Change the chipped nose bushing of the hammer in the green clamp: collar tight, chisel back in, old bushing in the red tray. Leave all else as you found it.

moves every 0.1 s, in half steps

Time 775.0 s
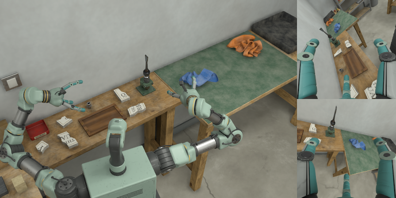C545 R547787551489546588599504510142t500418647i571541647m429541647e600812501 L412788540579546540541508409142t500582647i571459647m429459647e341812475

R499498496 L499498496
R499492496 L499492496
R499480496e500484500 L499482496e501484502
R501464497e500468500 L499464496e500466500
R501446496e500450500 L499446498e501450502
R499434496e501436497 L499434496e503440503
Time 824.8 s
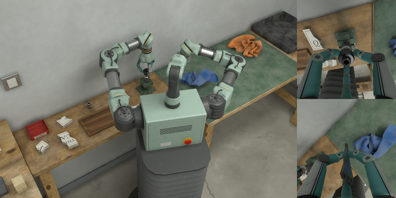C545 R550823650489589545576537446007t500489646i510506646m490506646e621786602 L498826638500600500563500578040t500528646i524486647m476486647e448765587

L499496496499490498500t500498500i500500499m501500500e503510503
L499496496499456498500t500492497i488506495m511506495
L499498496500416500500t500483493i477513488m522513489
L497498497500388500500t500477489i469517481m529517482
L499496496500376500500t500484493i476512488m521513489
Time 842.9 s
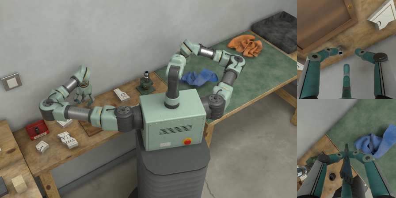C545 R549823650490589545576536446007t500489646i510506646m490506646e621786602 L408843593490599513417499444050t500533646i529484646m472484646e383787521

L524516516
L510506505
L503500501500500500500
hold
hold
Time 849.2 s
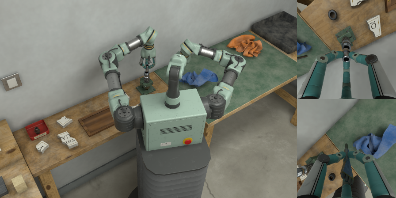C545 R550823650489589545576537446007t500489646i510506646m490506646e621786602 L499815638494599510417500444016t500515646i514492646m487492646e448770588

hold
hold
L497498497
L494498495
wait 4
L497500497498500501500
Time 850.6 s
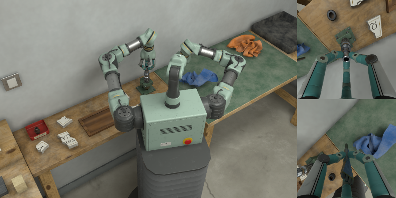C545 R550823650489589545576537446007t500489646i510506646m490506646e621786602 L498819637494599509417500444016t500515646i514492646m487492646e448772588

L497528497
L499528496
L499520496
L499510496
hold
hold
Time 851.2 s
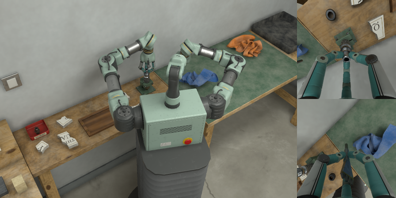C545 R550823650489589545576537446007t500489646i510506646m490506646e621786602 L498824637494599509417500444015t500515646i514492646m486493646e447775588

hold
L499500496t500487493i482509489m517510490
Lt500495498i494503497m506504497
L499498496t500501500i501500500m499500500
L499494496t500502500i502499500m498499500
L499474496t500503500i502498500m498499500
L501450496t500504500i503498500m497498500
L506432486t500512500i510494500m489494499
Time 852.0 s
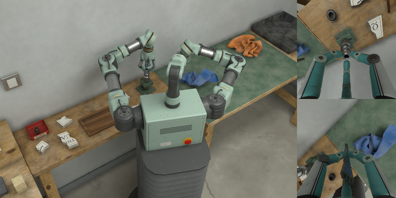C545 R550824650489589545576536446007t500489646i510506646m490506646e621786602 L498819637494599508417500444025t500520646i518489646m482490647e447773588

L516432470497502499500t500518500i516491500m484490500
L536456441494504495500
L555484414490506495500
L563514401489506493500t500503500m497498500
L560536404490506495500
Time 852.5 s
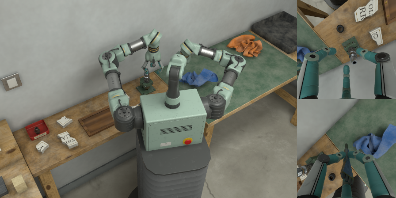C545 R550823650489589545576537446007t500489646i510506646m490506646e621786602 L506813625497600504416500446059t500537646i532481646m468481647e448769588

L549556422490508495500
L536578441492508496500i500500501
L522600462495508497500
L510618478497508499500
L503626489497508499500
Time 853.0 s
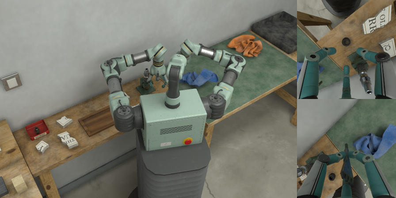C545 R550823650489589545576537446007t500489646i510506646m490506646e621786602 L514833614499600500413499452060t500538646i533481647m467481647e449783590

L498626494499506498500
L499606496
L499580496502502499500
L499546496
L497520497500502500500
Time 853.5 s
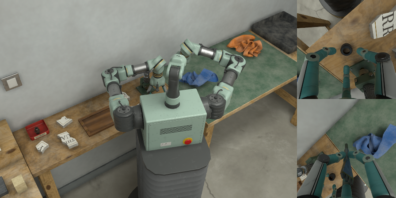C545 R550823650489589545576537446007t500489646i510506646m490506646e621786602 L514852613500600500411500454060t500538646i533481647m467481647e449798588

hold
hold
hold
L499518498502500499500t500497500i497502500m502501500
L499538498t500495499i493504498m507504498
L499548496t500498500i498501500m502501500
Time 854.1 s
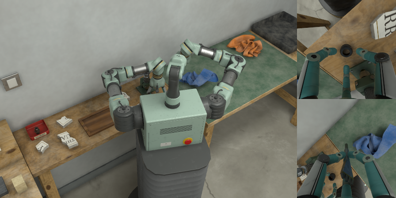C545 R550823650489589545576537446007t500489646i510506646m490506646e621786602 L514854614500600500411500454057t500536646i531482647m468481647e449801588

L497542497t500495499i493504498m507504498
L497534497t500501501i502499501m498499501
L499530498
L499520498m497498501
hold
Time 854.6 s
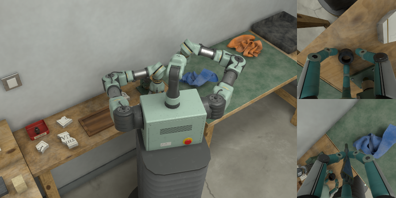C545 R550823650489589545576537446007t500489646i510506646m490506646e621786602 L514863614500600500411500454053t500535647i530483647m470483647e449806587

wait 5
L499496498
hold
hold
L501498497t500494500i495503500m504503500
L502498499
L502498499500502500500t500494500i495503500m504502500
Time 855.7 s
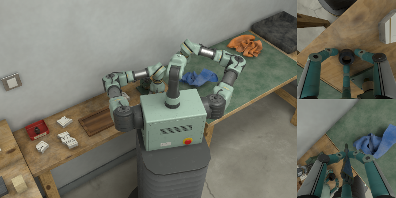C545 R550823650489589545576537446007t500489646i510506646m490506646e621786602 L514864614500600500411500454046t500531647i527484647m473484647e449806587

L499498498500504500500t500494500i495503500m504502500
Lt500499500i495503500m504502500
Li495503500m504502500
Lt500497499i498502499m501501500
L499494498t500488496i487508494m512507495
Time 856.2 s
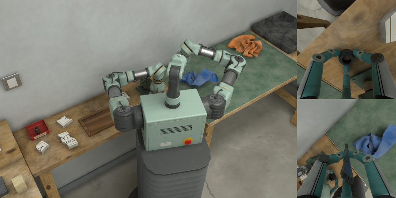C545 R550823650489589545576537446007t500489646i510506646m490506646e621786602 L514864614500600500410500456039t500527647i523487647m476486647e450806587

L497476499t500479492i477514487m523513488
L499452498500498500500t500475488i470517481m529517482
Rt499511494i485492491 L499422496502496499500
L499398496500494500500
L499378496500492500500
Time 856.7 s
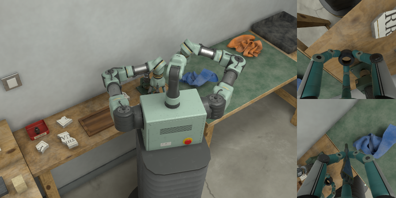C545 R550823650489589545576537446007t500489646i510506646m490506646e621786602 L514851614500600500411500454035t500525646i521487646m477486646e449799588

L499368496500490500500
L499366496500488500500
L497366499500486500500
L493374504500482500500
L485384513500478500500
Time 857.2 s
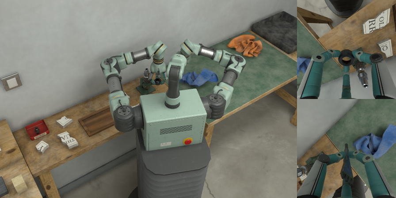C545 R550823650489589545576537446007t500489646i510506646m490506646e621786602 L514826614500600501416500446035t500525646i521487646m477486646e450781590

L474402531500470500500
L463420549500464500500
L449442571500460500500
L438460584500460500500
L434476590500466500500
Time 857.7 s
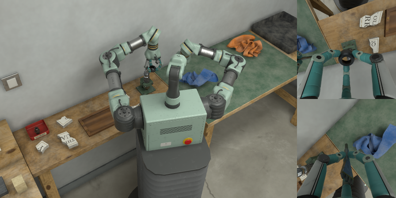C545 R550823650489589545576537446007t500489646i510506646m490506646e621786602 L505810628500600500434500425035t500525646i521487646m477486646e449769588

L438490582502474499500i472516483
L455508558502484499500
L474524531e506526506
L488532510
L496530499
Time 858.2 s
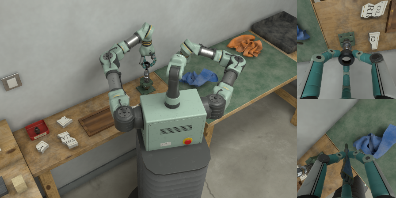C545 R550823650489589545576537446007t500489646i510506646m490506646e621786602 L498814638500600500441500419035t500525646i521487646m477486646e450770589

L499518496
L499508496
hold
hold
L498506494
L498514494
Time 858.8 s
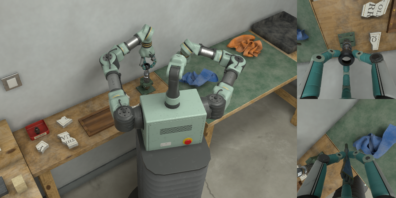C545 R550823650489589545576537446007t500489646i510506646m490506646e621786602 L498816638500600500441500419035t500525646i521487646m477486646e449772589

L498522494501498502500
L497526497i471515483m529516483
L497530497
L499530496
L498530494
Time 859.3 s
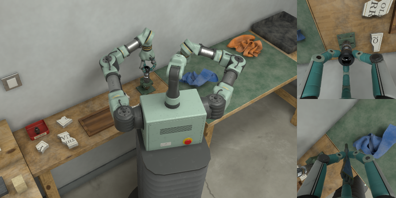C545 R550823650489589545576537446007t500489646i510506646m490506646e621786602 L498822638499600500442500419035t500524646i521487646m477486646e448776589

L499530496
L497520497
hold
hold
hold
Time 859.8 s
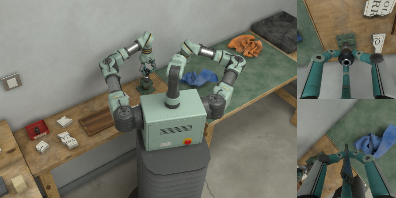C545 R550823650489589545576537446007t500489646i510506646m490506646e621786602 L498826637499600500442500419035t500524646i521487646m477486646e448779589

L499498498499546498500
L499498498500592500500
L499498498500626500500
L499500498500636500500
L499500498500640500500
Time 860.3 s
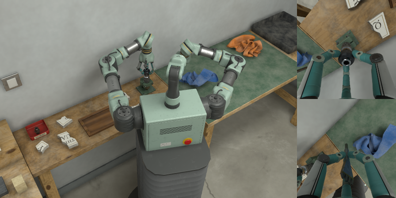C545 R549823650489589545576537446007t500489646i510506646m490506646e621786602 L498826637500600500406500466035t500525646i521487646m477486646e447776589

L499498498500640500500
L501498497500640500500
L501498497498640501500
L501500497500640500500
L501500497500640500500
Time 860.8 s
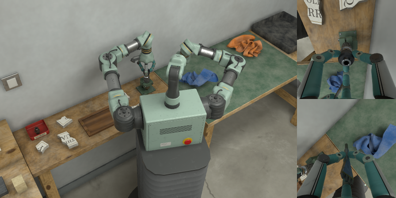C545 R549823650489589545576536446007t500489646i510506646m490506646e621786602 L498826638500600500421500561035t500525646i521487646m477486646e447770588

L503498495500640500500e506490500
L503498495500642500500
L503500495500642500500
L503500495500642500500
L502498493500640500500
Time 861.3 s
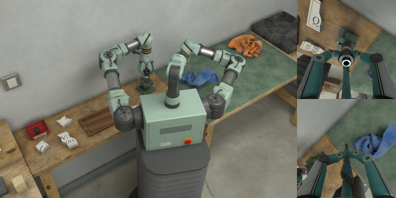C545 R550823650489589545576536446007t500489646i510506646m490506646e621786602 L498826638500600500511500599035t500525646i521487646m477486646e448767587

L502498493500640500500
L500500494500640500500i471514483m529517482
Rt499511494i485491490m515492491 L500500494500640500500
L500500494500640500500
L500498494500640500500
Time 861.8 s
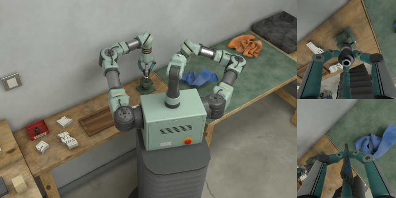C545 R550823650489589545576537446007t500489646i510506646m490506646e621786602 L498827638500600500590500544035t500524646i521486646m477486646e448763587

L498498494501640502500
L498500494500640500500m528516483
L498500494500640500500
L496498495498640501500
L496498495501642502500
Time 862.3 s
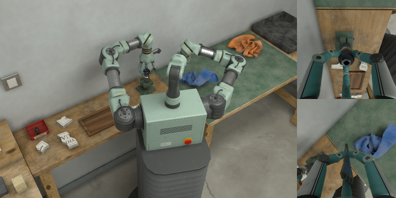C545 R550823650489589545576537446007t500489646i510506646m490506646e621786602 L498827638500600500585500447035t500524646i521486646m477486646e449761586

L496498495500640500500
L497500497500640500500
L497500497500632500500
L497498497500596500500
hold
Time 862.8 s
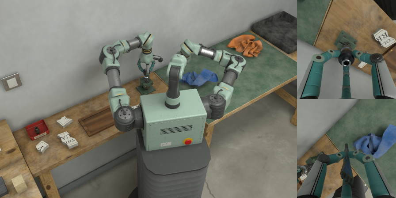C545 R550823650489589545576537446007t500489646i510506646m490506646e621786602 L498827637500600500506500400035t500524646i521486646m477486646e450759586

L497498499500520500500
hold
hold
hold
L497500499500498500500t500488495i485508493m516509493
L497500499500496500500t500499500i499500500m501500500
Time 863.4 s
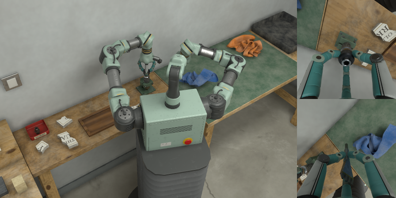C545 R550823650489589545576537446007t500489646i510506646m490506646e621786602 L498827637500600500497500400035t500525646i521486646m477486646e450759586

Lt500501500i501499500m499499500
L497500497500488500500t500502500i502498500m498499500e501514504
L497500497500450500500t500503500i502498500m497498500
L497498497500408500500t500505500i505497500m496498500
L499496496502376499500t500505500i505498500m497499500
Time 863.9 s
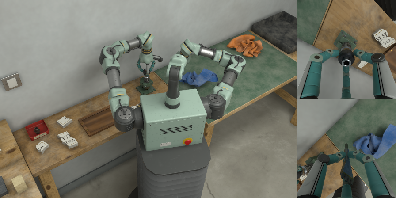C545 R550824650489589545576536446007t500489646i510506646m490506646e621786602 L498827638500600500513500401043t500529646i524484647m474484646e450760586

L499496496502364499500i504499500
L499498496502360499500
L499498496500358500500i500501500
L499498496500358500500i500501500
L499498496500358500500
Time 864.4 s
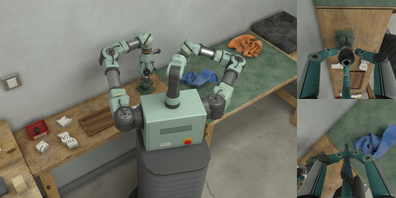C545 R550823650489589545576537446007t500489646i510506646m490506646e621786602 L498827638500600500594500465050t500533646i529483647m472483646e449761587

L499498496502358499500
L499496496502358499500e500522506
L499496496502358499500
L497498497500358500500
L497498497500358500500
